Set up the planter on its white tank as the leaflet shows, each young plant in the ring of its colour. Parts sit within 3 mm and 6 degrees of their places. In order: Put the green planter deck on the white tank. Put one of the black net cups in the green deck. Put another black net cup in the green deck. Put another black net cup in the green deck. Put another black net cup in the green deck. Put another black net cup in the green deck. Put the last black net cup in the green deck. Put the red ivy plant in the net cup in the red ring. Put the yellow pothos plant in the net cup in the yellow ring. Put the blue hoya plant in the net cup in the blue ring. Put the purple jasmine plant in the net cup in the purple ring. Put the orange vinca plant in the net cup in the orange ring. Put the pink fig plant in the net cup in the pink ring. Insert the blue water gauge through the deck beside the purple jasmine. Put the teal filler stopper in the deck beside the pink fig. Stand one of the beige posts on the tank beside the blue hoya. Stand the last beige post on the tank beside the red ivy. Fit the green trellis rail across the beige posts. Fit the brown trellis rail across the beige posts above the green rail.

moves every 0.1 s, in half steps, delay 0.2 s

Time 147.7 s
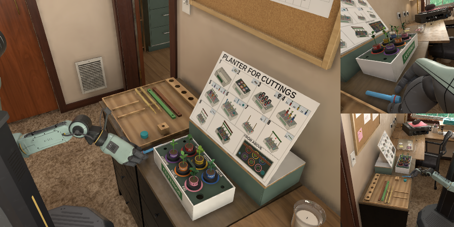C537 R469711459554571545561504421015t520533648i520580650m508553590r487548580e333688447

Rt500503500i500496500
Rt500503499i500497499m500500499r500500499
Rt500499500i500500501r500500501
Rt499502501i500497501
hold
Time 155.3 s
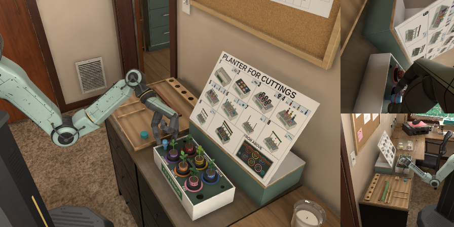C537 R493689453494572431599498489015t519533648i520580650m508553584r487550575e396685464

R500450500
R500440500m499500502
R500450500m499500502
R500464500
R500482500m500499502
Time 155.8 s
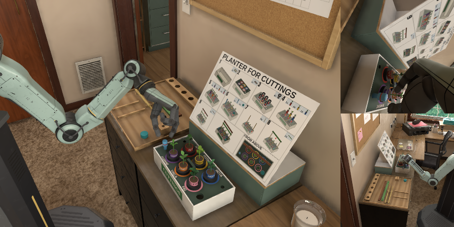C537 R493677453494572431599497489015t519533648i520580650m508553588r487549579e401682466

hold
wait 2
Rt500499501i500502500m500500501
Rt500490502i500513502m500501511
Rt500474502i503527502m498517540
Rt500464500i506536499m497544555
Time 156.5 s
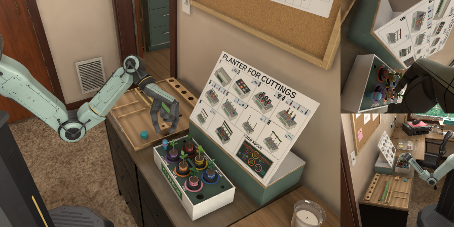C537 R493674453494572431599498489020t519530649i520584651m508552593r487549579e402681467

Rt500466497i509530497m499566543
Ri507517497m502547519
Rm503529502
Ri502502499m502513499
hold
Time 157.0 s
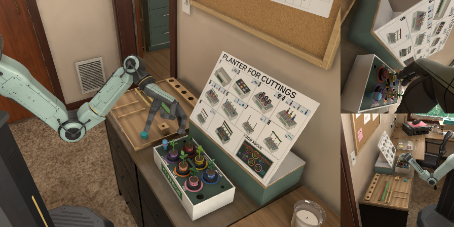C537 R493674453494572431599498489114t519488648i530624650m507617650r487549579e402681467

hold
R491504509506500499500t500505501i500496501m500497500
R483508519514498498500t500509501i500492501m500493500
R474512532522498499500t500511501i500489501m500490501
R466516542530496498500t500511500i500490500m500490500
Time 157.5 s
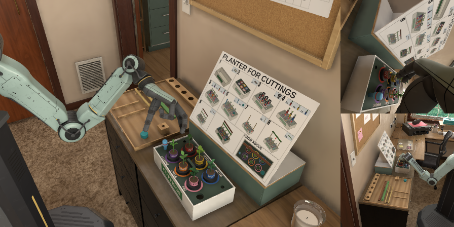C537 R492675456495576435599497489110t519493649i531620650m508622649r487549579e401682467

R461522548536496495500t500510500i500490500m500489500
R459524549538496496500t500510500i500490500m500489500
R457524549536496497500t500511500i500490500m500489500
R457524551536496497500t500511500i500490500m500490500
R459528551538496496500t500510500i500489500m500490500
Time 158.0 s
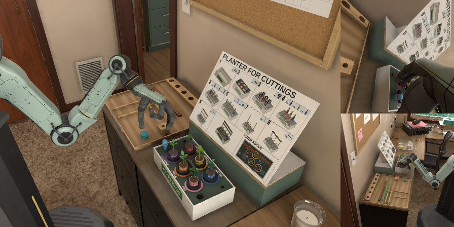C537 R481682470500592461600497492075t519510649i531603650m508604650r487549579e392686464

R459532549538496496500t500509500i500489500m500489500
R460538546536496497500t500509500i500489500m500489500
R466540542532496497500t500508500i500495500m500495500
R476538530524496498500t500502500i500496500m500495500
R488534516514498498500t500503500
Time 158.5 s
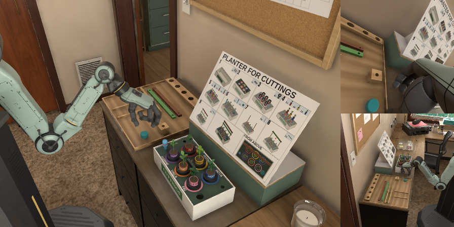C537 R470691484504600493600496495045t519524649i531587650m508588650r487549579e378690458

R495520507t500502499i500497499
R498506502502500500500t500501500i500499500
R500500500t500501500
hold
R500504500
R500522500
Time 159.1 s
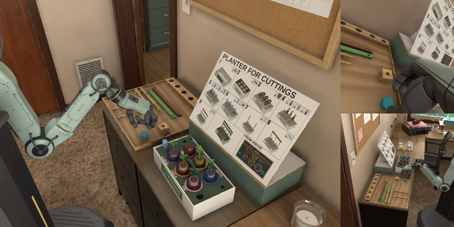C537 R469696487505600500600495496039t519527649i531585650m508585650r487549579e372691455

R500542500
R500546500
R500540500t500502500i500498500m500498500
R498524500t500505500i500494500m500495500
R500510500t500505500
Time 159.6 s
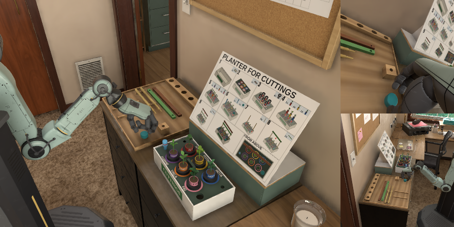C537 R469704487505600499600495496039t519527649i531585650m508585650r487549579e368692453

Rt500505500i500494500m500495500
Rt500504500i500495500m500495500
Rt500499500i500499500m500498500
Rt500505499i499498499m500499499
R498498500t501510497i499496498m500497498r500500497
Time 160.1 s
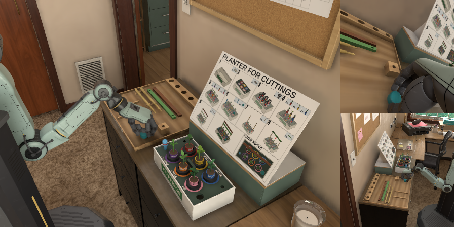C537 R469707487505600500600495496027t519532649i531577650m508579650r487549579e367692453

R500492500t501514496i499495498m500496498
R500482498t501512497r500500496
R504468485500496500500i499493498m500494498r500500497
R507456469500494498500r500500497
R514448443500494498500r500500497
